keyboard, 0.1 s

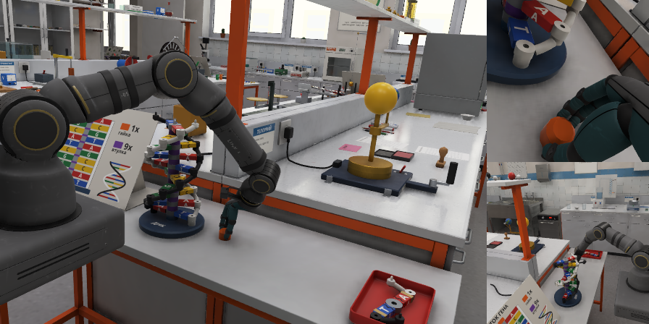R -13 469 990, -25 96 -10, -22 4 97, 27, tips 13 18 105, 18 58 106, 4 58 105. Base. Camera 487, 2 27 96, 100 -7 0

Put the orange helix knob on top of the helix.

> r18 x15 thumb 1 7 -2 index 0 -3 -2
